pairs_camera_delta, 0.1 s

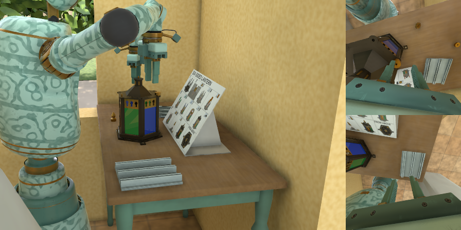R -70 -122 1192, -3 96 29, 57 25 -78, 34. L -168 -161 1638, -2 96 29, 24 -28 93, 44. Base. Camera 1336, 2 -96 -29

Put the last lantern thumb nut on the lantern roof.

R: position x=+0 y=-1 z=+1 rotation rx=-0.1 ry=+0.0 rz=+0.0 | L: position x=-4 y=+1 z=+56 rotation rx=+0.4 ry=-13.2 rz=-4.0 | base forward=+0 left=+0 turn_left=+0.0
